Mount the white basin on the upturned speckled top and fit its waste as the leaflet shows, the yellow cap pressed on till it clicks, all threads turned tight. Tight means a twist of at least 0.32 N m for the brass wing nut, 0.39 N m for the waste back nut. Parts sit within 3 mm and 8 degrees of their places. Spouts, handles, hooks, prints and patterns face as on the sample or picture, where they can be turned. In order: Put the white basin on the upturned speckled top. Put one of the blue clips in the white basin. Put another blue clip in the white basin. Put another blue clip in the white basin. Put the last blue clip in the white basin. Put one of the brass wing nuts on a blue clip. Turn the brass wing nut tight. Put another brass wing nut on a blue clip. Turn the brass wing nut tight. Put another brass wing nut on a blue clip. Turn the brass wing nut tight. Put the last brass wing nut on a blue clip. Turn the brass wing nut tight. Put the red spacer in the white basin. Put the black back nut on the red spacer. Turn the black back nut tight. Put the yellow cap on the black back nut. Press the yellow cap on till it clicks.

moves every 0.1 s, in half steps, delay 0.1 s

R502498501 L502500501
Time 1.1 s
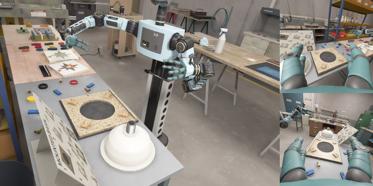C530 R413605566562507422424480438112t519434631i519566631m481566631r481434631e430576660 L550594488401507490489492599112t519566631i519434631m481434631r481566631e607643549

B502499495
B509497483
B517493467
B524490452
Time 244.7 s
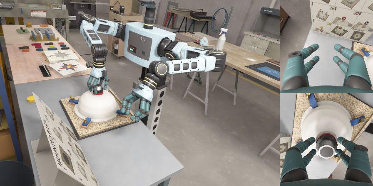C530 R461636490500600500547500588055t518465631i519536631m481536631r481464631e429565559 L507618413458579455427500569038t518527631i519473631m481473631r481527630e600568471

R499500504500360500500
R499498504500362500500
R501500504500362500500
R500500502500360500500
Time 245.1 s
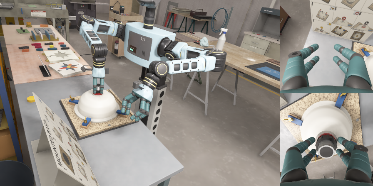C530 R461636491500600500471500596055t518465631i519536631m481536631r481464631e428567559 L507618413458579455427500569038t518527631i519473631m481473631r481527630e600568471

R500498502500360500500
R499498502500360500500
R499498504498362500500
R499498504498362500500
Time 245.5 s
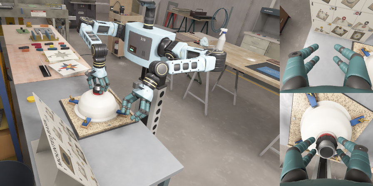C530 R461636490500600500411500546055t518465631i519536631m481536631r481464631e428570559 L507618413458579455427500569038t518527631i519473631m481473631r481527630e600568471

R499500504500362500500e500508498
R501500504500360500500
R500500502500360500500
R500498502500360500500
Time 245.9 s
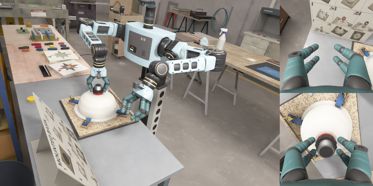C530 R461636491500600500405500470055t518465631i519536631m481536631r481464631e427571559 L507618413458579455427500569038t518527631i519473631m481473631r481527630e600568471

R499498502500360500500
R499498504500360500500
R501500504500362500500
R501500504500362500500
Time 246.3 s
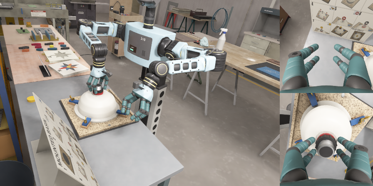C530 R460636491500600500455500411055t518465631i519536631m481536631r481464631e427573559 L507618413458579455427500569038t518527631i519473631m481473631r481527630e600568471

R501500504500368502500
R500498502500404502500
R500498502500446500500
hold
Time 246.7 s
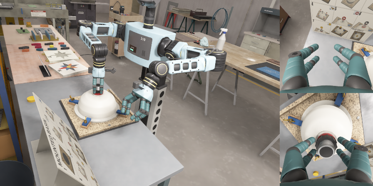C530 R461636490499600500519500402055t518465631i519536631m481536631r481464631e427574559 L507618413458579455427500569038t518527631i519473631m481473631r481527630e600568471

hold
R499500504
hold
Rt500505500i500495500m500495500r500505500
R499500504500502500500
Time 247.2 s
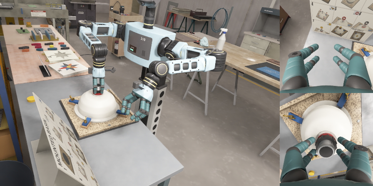C530 R461636490500600500525500403055t518465631i519536631m481536631r481464631e427575559 L507618413458579455427500569038t518527631i519473631m481473631r481527630e600568471

R499500504500504500500t500505500i500495500m500495500r500505500
Rt500505500i500495500m500495500r500505500
R501500504500516500500t500505500i500495500m500495500r500505500
R501500504500536500500t500500499i500500501m500495500r500505500e503494497
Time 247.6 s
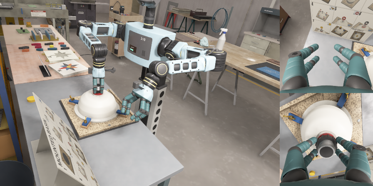C530 R460636491500600500523500403045t518470631i519531631m481531631r481469631e426575559 L507618413458579455427500569038t518527631i519473631m481473631r481527630e600568471

R501500504498566500500t500499500i500501500m500500499r500502500
R499500504498598500500t500513497i500481495m500481495r500518495
R499500504500620500500t500526491i500463485m500464485r500536485
R499498502500634500500t500534485i500452474m500452474r500547473
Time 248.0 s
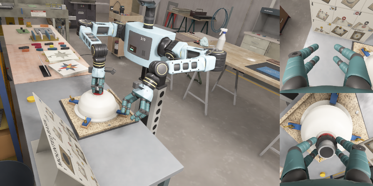C530 R460636491500600500492500400043t518471631i519530631m481530631r481472631e427574560 L507618413458579455427500569038t518527631i519473631m481473631r481527630e600568471

R499498502500638500500t500532486
R499498502498640500500r500545474
R499498502498640499500e502490500
R499498502498640499500
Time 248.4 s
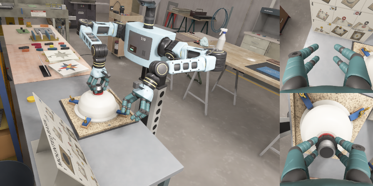C530 R461636491499600500426500433039t519473630i519528631m481528631r481474631e427573559 L507618413458579455427500569038t518527631i519473631m481473631r481527630e600568471

R499498502500642498500
R499498502500642500500
R499498502500642500500
R499498502498640500500e506482499
